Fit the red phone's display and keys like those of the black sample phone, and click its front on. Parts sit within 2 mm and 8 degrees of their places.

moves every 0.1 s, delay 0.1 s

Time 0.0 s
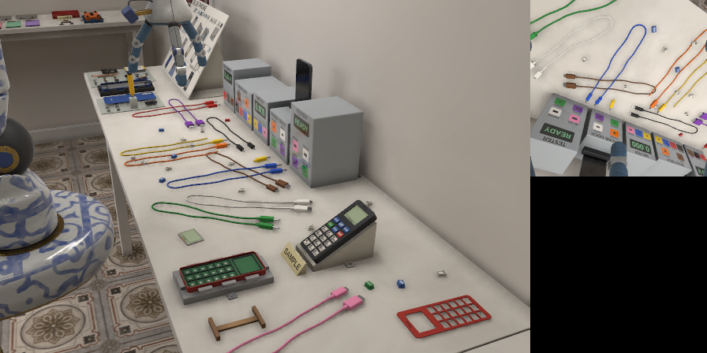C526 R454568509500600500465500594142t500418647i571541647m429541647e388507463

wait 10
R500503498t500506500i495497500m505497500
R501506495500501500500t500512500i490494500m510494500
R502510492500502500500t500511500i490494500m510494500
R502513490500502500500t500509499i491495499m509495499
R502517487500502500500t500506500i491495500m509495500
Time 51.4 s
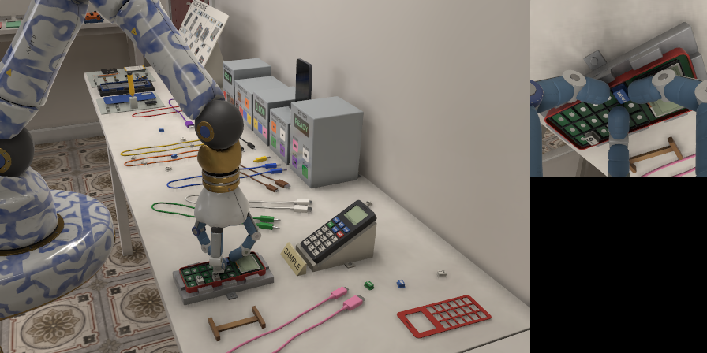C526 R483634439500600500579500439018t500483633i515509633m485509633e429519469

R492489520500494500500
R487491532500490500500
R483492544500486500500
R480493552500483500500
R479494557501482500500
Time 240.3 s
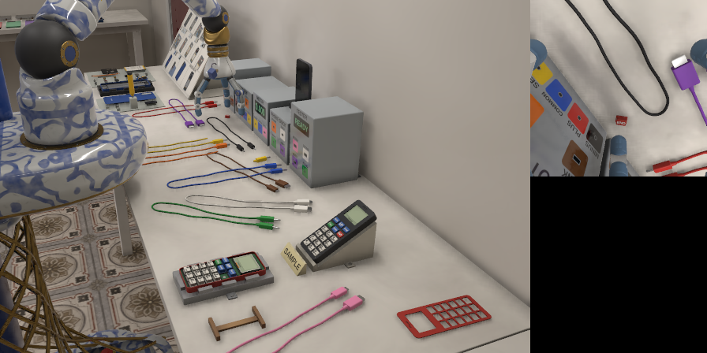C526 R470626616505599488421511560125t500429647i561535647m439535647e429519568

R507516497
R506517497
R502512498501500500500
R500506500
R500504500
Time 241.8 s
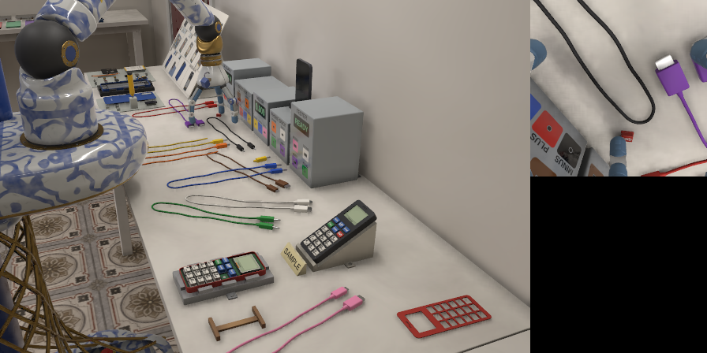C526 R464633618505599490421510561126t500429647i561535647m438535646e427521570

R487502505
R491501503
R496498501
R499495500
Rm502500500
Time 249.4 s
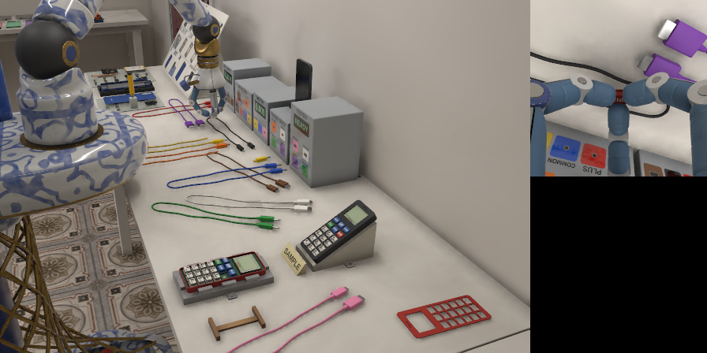C526 R462631610501600501475499597008t500488632i511506632m490506632e424512565

R508493436499536501500e501477479
R508494436499536500500
R508495436499536500500m514493489
R508496435499536500500
R508497435499536500500
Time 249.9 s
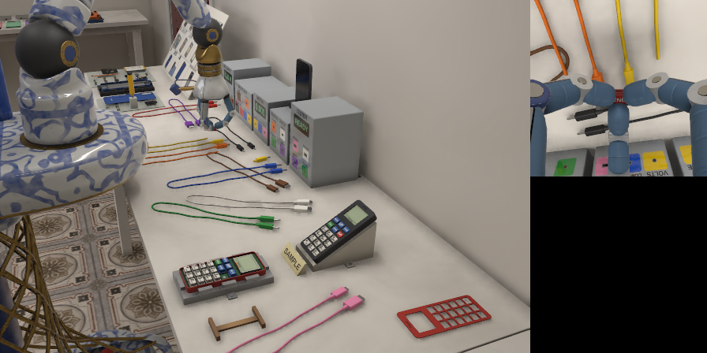C526 R467628576501600501539499592008t500488632i511506632m490506632e426499554

R508498436499536500500
R508499436499536501500e513492481
R508500436499536500500e515494480
R507500436499536500500e517495478
R507500436500535500500e518497477
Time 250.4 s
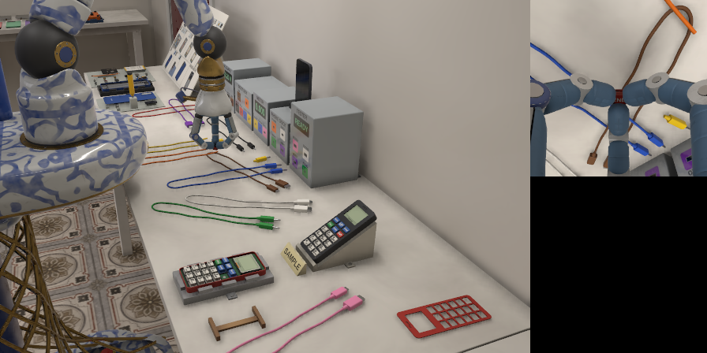C526 R471627543500600500587500549008t500488632i511506632m490506632e433493541

R507500435500535500500e519499477
R507500436499536500500e520501477
R507499436499536500500e521502477
R507500436499536500500
R508500436499535500500
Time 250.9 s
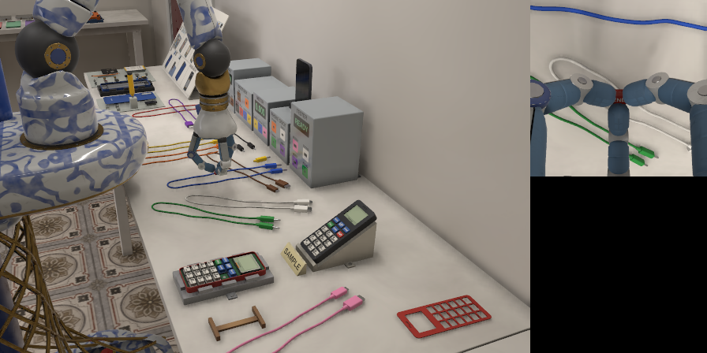C526 R475627513500600501600500492008t500488632i511506632m490506632e443492528

R508500436499536500500
R507500437499536500500
R507500437499535500500
R507500437499535500500
R508500437499535499500e525522478
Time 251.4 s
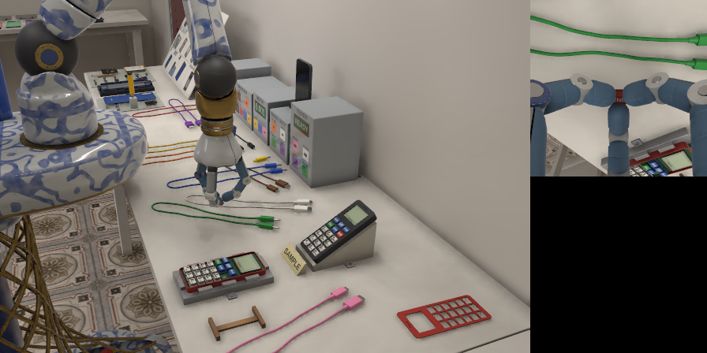C526 R479627476500600500570500428008t500488632i511506632m490506632e456498516

R508500437499536499500
R508499437499535500500
R506499442499532500500
R506500450499528499500
R505502461499523499500
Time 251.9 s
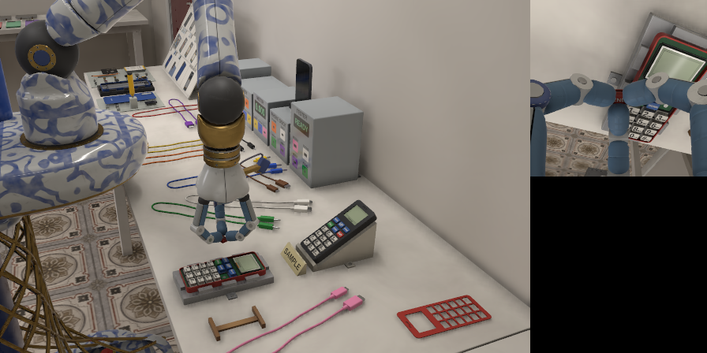C526 R483627444499600500515500401008t500488632i511506632m490506632e468510502

R503503471499517499500
R502504482499510500500
R501504490500505500500
R501505495500502500500
R500504498499501499500
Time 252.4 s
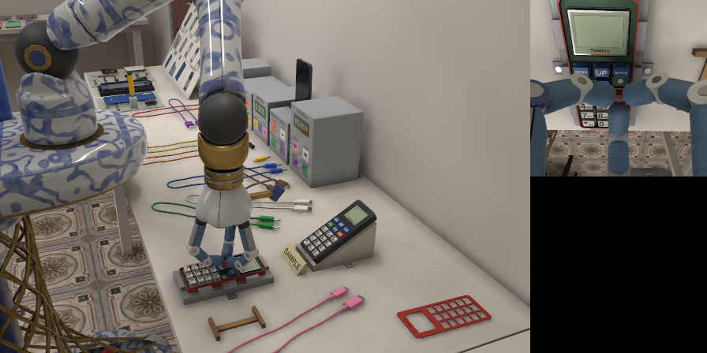C526 R485628430499600500488500401008t500488632i511506632m490506632e472518493

R500502500
R500501500
hold
hold
hold
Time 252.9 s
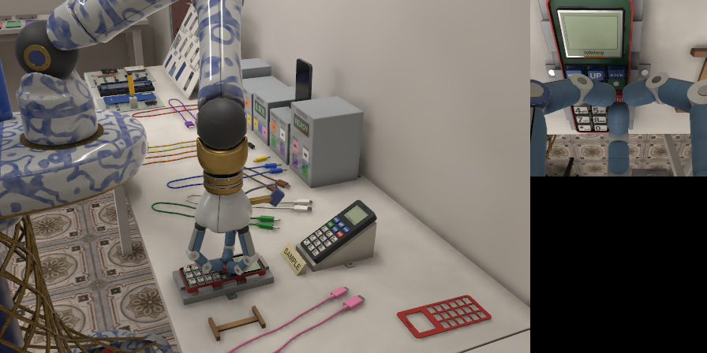C526 R485630429500600499486499401008t500488632i511506632m490506632e473518493

R500504501e503505502
R499507502
R499507502
R499505501
R500503500
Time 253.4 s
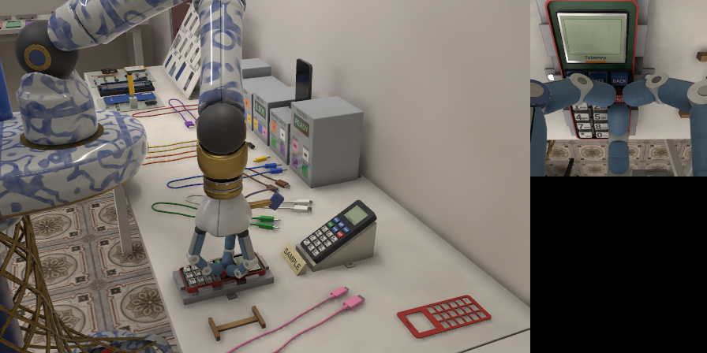C526 R485632430500600499486499401008t500488632i511506632m490506632e474520493

hold
hold
R500500500
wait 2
Rt500505496i493495494m507496495
Rt500499500i499500500m501500500
Ri501500500m499500500
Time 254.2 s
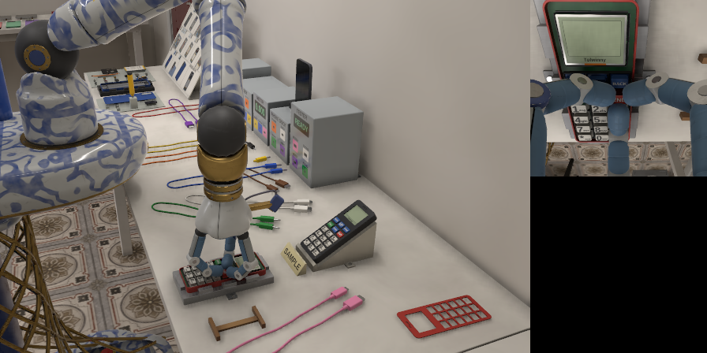C526 R485633430500600499486499401008t500488632i511506632m490506632e474520493

Rt500498500i502501500m498501500
Rt500497500i503502500m497502500
Rt500496500i503502500m496502500
Rm497502500
Rt500498500
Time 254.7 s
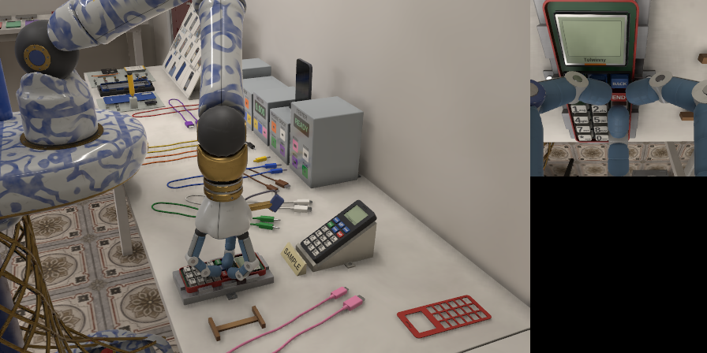C526 R485633430500600499486499401015t500484632i514508632m487508632e474520493

hold
hold
R500493500
R500486500501500500500
R500482500
R500484500
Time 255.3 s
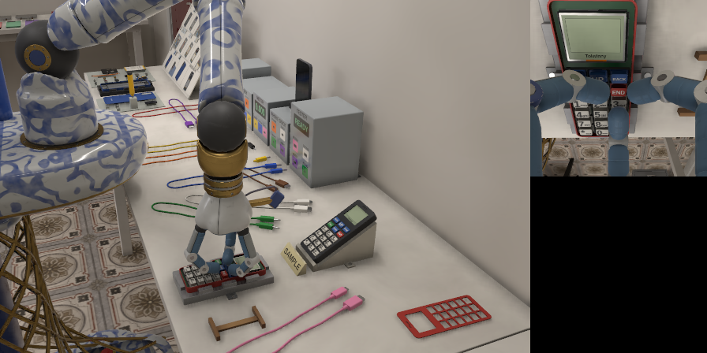C526 R485630430500600500486500401018t500483632i514508633m485508633e473519493

R500490500
hold
hold
hold
Rt500497502i503502502m498501502
Rt500484511i514508511m486508511
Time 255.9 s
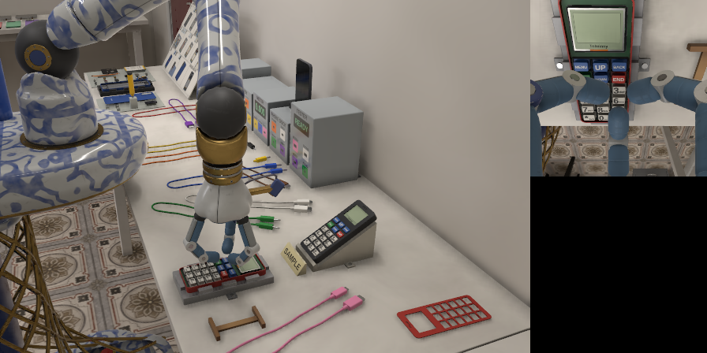C526 R485626430500600500486500401018t500483632i514508633m485508633e472516494

Rt500461517i535520517m465520517
Rt500449513i549528512m451528512
Rt500453503i544525503m456525503
Rt500470497
Rm489507497
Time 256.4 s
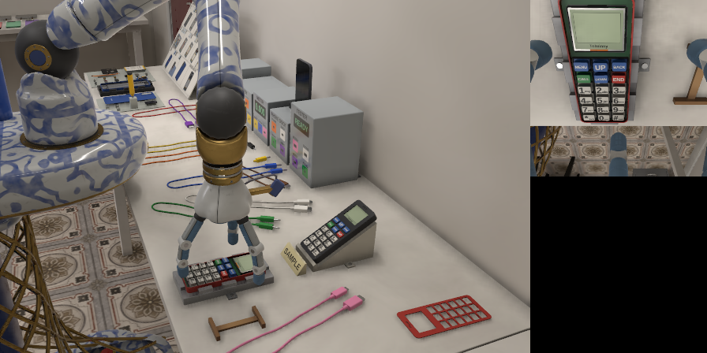C526 R485626430500600500486500401132t500427649i565537649m435537649e472516494

hold
Ri501501500
Rt500499500
R504499501t500510500i495497500m505497500
R511498503500498500500t500513500i489494500m509494500
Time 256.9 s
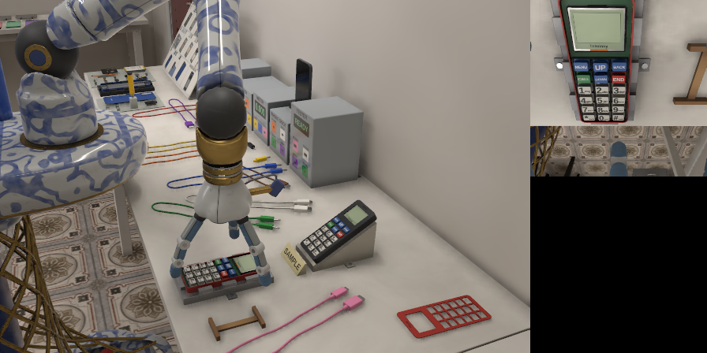C526 R485626430500600500486500401142t500418646i571541647m430541647e472516494

R523497506500496500500t500512500m510494500
R535495509500494500500t500508500i491495500m509495500
R544494512500492500500t500506500i491495500m509495500
R550493514500491500500t500505500i490494500m509495500e507514511
R547494514500491500500t500505500i491494500m509495500e508515509
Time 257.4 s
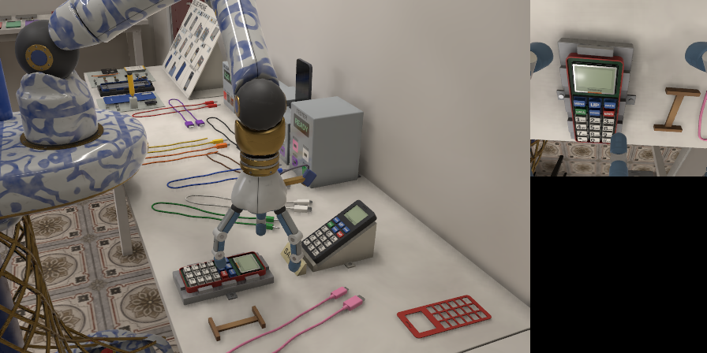C526 R501624434499600500496500400113t500435647i556532647m444532647e473519497

R539495511500493499500t500506500i491494500m509495500
R528496507500495499500t500507500i491495500m509495500
R518498505500496499500t500507500i496498500m504498500
R510499503t500508500i496498500m504498500
R504499501t500504500i499500500m500500499
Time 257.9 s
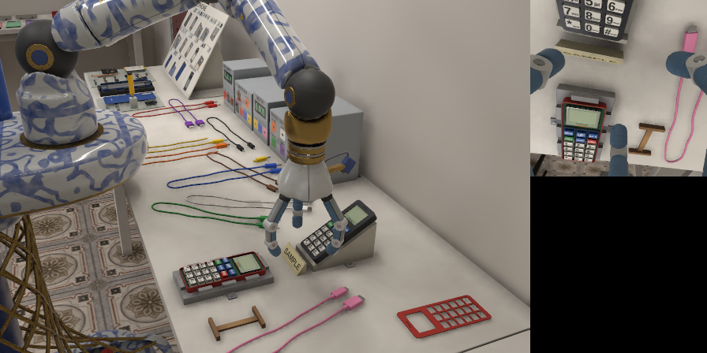C526 R517622439499600500507500400090t500444647i545526647m455526647e476525500

Rt500506500i485492498m514492498
Rt500498500i499499500m501499500
Rt500503500
Rm495503501 B500498500
Ri503502500m498501500 B500491500
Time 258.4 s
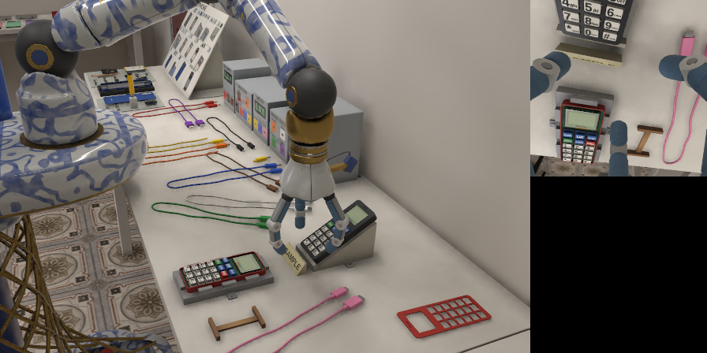C526 R517621439500600500507500400081t500449647i541523647m459524647e476525500

B500481500
B500471500
B500462500
B500455500
B500450500
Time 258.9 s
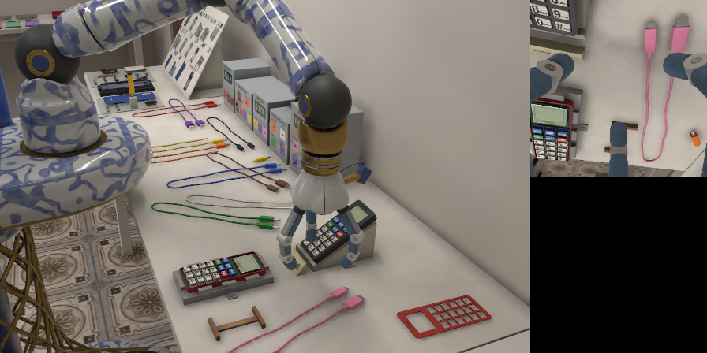C526 R522621426500600500507500400082t500451647i543524647m458524647e480525489

B501448500
B501447500
B500448500
R500500500 B500451500
B500456500
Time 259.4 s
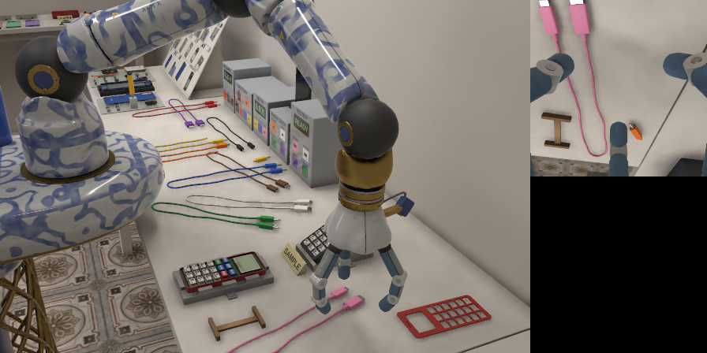C526 R533621401500600500507500400082t500451647i543524647m458524647e491525464

B500463500
B500472500
B500481500
hold
hold
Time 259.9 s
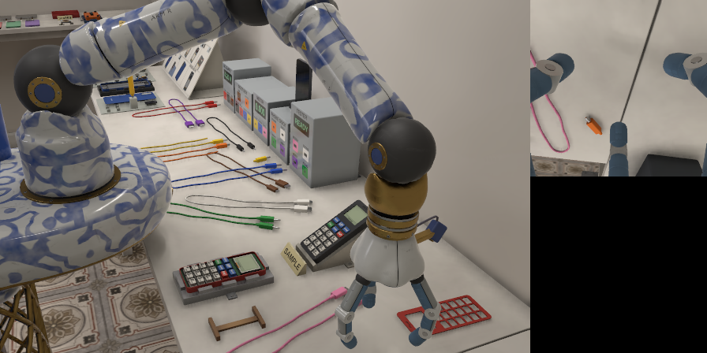C526 R539622387500600500507500400082t500451647i543525647m458524647e497525448

hold
hold
hold
hold
hold
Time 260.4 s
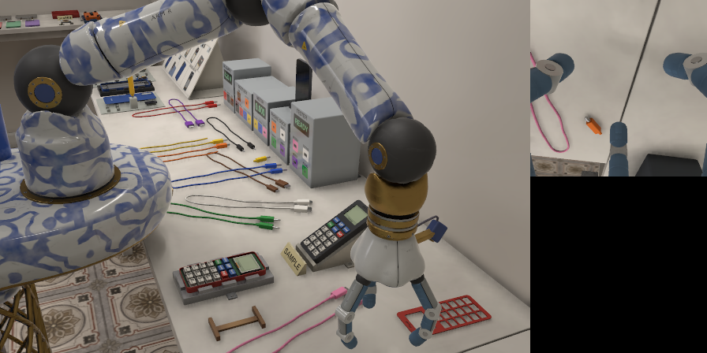C526 R539621387500600500507500400082t500451647i543525647m458524647e497525448

R510500507500498500500
R522501514500496500500
R535502523500493500500
R543502528500492500500
R546502530500491500500
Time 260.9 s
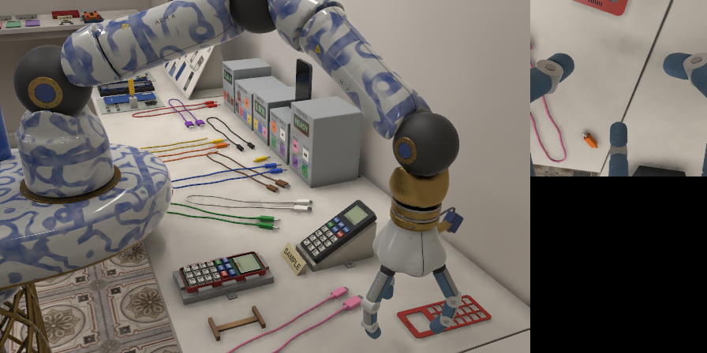C526 R547622392500600500512500401082t500451647i543525647m458524647e499527449

R545503529500491499500
R538503524501493499500
R528502519501495499500
R518503512500496499500
R512505508500497499500
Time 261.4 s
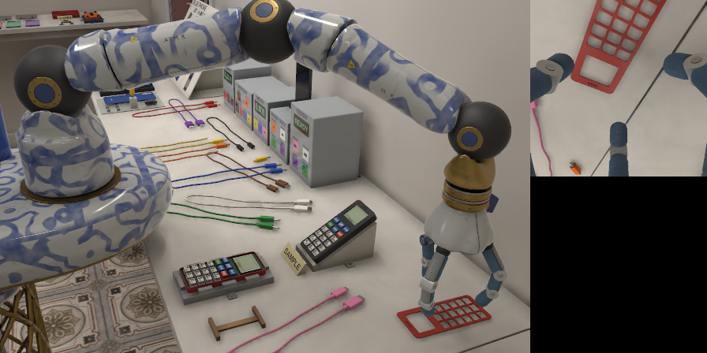C526 R568623406499600500526500403082t500451647i543525647m458524647e502538448

R506505503
R502504501
R500502500
R500502500
hold
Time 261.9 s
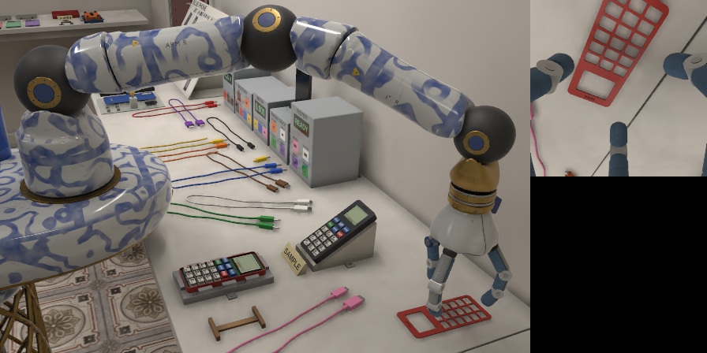C526 R571625408500600500528500404082t500451647i543525647m458524647e503541447

hold
hold
R501510501500498500500e502509501
R502520501500496500500e503516500
R502523501500496500500
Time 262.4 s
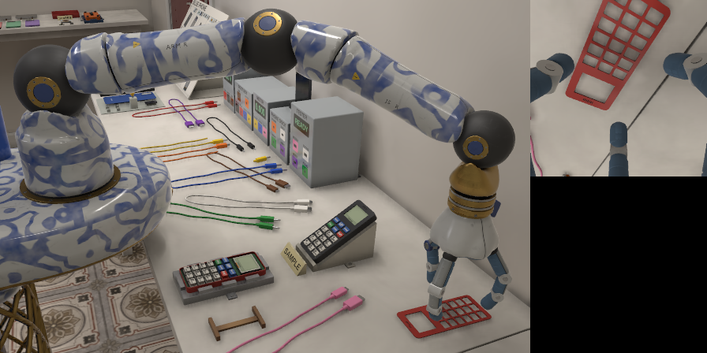C526 R571628408500600500530500405082t500451647i543525647m458524647e503543447

R501518500500497500500
R500512500
R500508500
R500504500
R500503500
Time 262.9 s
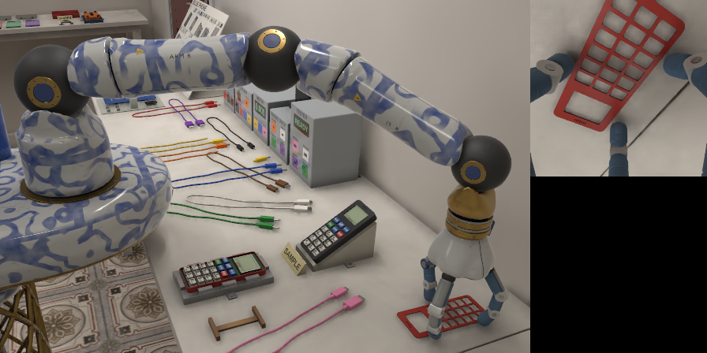C526 R571635408500600500533500406082t500451647i543525647m458524647e504549446

hold
hold
Rt500503500i498499500m502499500
Rt500508500i493496500m507496500
Rt500505500i496498500m503498500
Rt500504499i494496499m506497499
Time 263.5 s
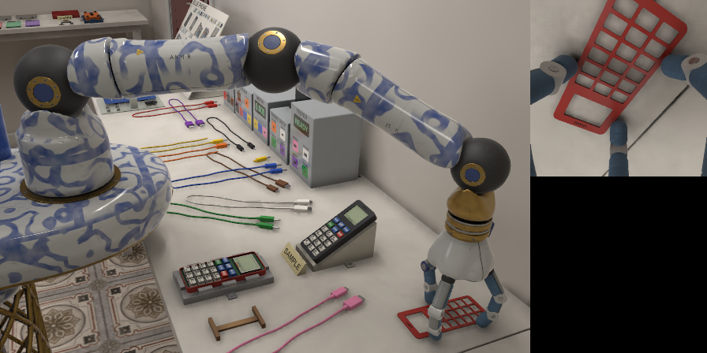C526 R571636408500600500533500406074t500455647i540523647m461523647e504549446

Rt500505499i493496499m507496499
hold
Rt500506499i493495499m507496499
Rt500506499i493495499m506496499
Rt500506499
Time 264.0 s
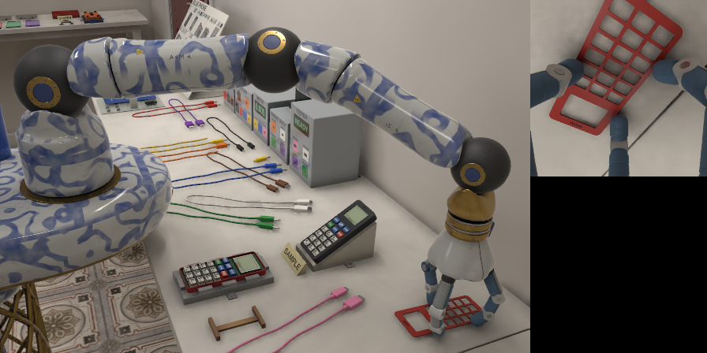C526 R571636408500600500533500406062t500460646i534520646m468519646e504549446

R500500500
R500497500
R499492500500499500500
R497485501500496500500
R493481503500492500500
R486481505500483500500
